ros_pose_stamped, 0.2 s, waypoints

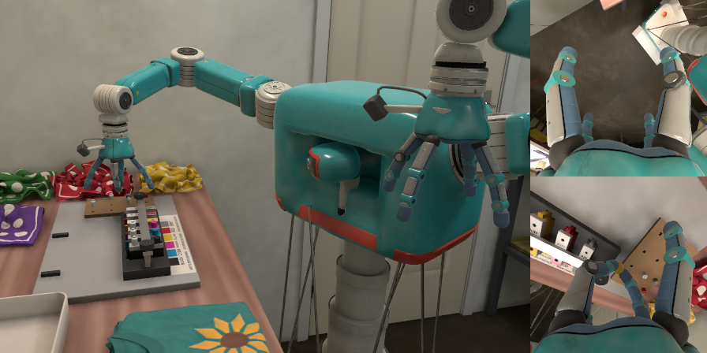R 391 -467 109, 1 0 -100, -56 -83 -1, 6, tips 0 -9 122, 76 0 122, 0 10 123, -77 0 121. L 316 333 301, 1 1 -100, 0 -100 -1, 126, tips 0 73 123, 73 0 123, 0 -73 123, -73 0 123. Base. Camera 817 598 488, -62 -73 -30, -77 64 3
right_pose: {position: {x: 0.3909, y: -0.4667, z: 0.1089}, orientation: {x: -0.957, y: 0.291, z: -0.002, w: 0.002}}
right_gripper: {position: 0.0064}
right_thumb: {thumb_x: 0.0000, thumb_y: -0.0094, thumb_z: 0.1223}
right_index: {index_x: 0.0761, index_y: 0.0000, index_z: 0.1217}
right_middle: {middle_x: 0.0000, middle_y: 0.0103, middle_z: 0.1226}
right_ring: {ring_x: -0.0774, ring_y: 0.0000, ring_z: 0.1210}
left_pose: {position: {x: 0.3164, y: 0.3325, z: 0.3009}, orientation: {x: -1.000, y: 0.001, z: -0.004, w: 0.004}}
left_gripper: {position: 0.1261}
left_thumb: {thumb_x: 0.0000, thumb_y: 0.0727, thumb_z: 0.1231}
left_index: {index_x: 0.0728, index_y: 0.0000, index_z: 0.1231}
left_middle: {middle_x: 0.0000, middle_y: -0.0728, middle_z: 0.1231}
left_ring: {ring_x: -0.0728, ring_y: 0.0000, ring_z: 0.1231}
base: {forward: 0.0000, left: 0.0000, turn_left: 0.000}

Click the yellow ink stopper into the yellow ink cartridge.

right_pose: {position: {x: 0.3860, y: -0.4105, z: 0.1086}, orientation: {x: -0.957, y: 0.292, z: 0.000, w: 0.004}}
right_gripper: {position: 0.0000}
right_thumb: {thumb_x: 0.0000, thumb_y: 0.0107, thumb_z: 0.1082}
right_index: {index_x: 0.0757, index_y: 0.0000, index_z: 0.1219}
right_middle: {middle_x: 0.0000, middle_y: -0.0183, middle_z: 0.1006}
right_ring: {ring_x: -0.0764, ring_y: 0.0000, ring_z: 0.1213}
left_pose: {position: {x: 0.3164, y: 0.3326, z: 0.3009}, orientation: {x: -1.000, y: 0.001, z: -0.004, w: 0.004}}
